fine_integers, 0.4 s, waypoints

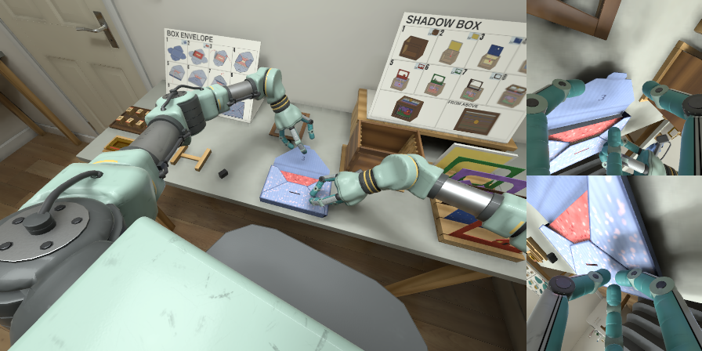R 442 49 41, -19 65 -74, -73 -59 -33, 9, tips 0 -14 146, 9 5 145, -12 6 147. L 617 168 60, 2 -58 -82, 88 -38 29, 75, tips 0 45 147, 41 -22 147, -39 -22 147. Base. Head 29 53. Camera 92 37 581, 52 29 -81, 48 -88 0
44177,4860,4098,-23128,9411,5978,875,0,-1352,14638,891,508,14529,-1176,633,14671,61730,16758,5989,22078,13215,-3997,7489,0,4495,14680,4079,-2239,14660,-3889,-2233,14695,0,0,0,5006,9317

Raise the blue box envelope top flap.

44153,4801,3947,-23121,9419,5992,1644,0,-1373,14646,1835,1166,14945,-1205,661,14688,61450,16713,6758,21870,13100,-4106,7388,0,4513,14681,3876,-2281,14618,-3924,-2242,14699,18,-32,-7,4896,9302
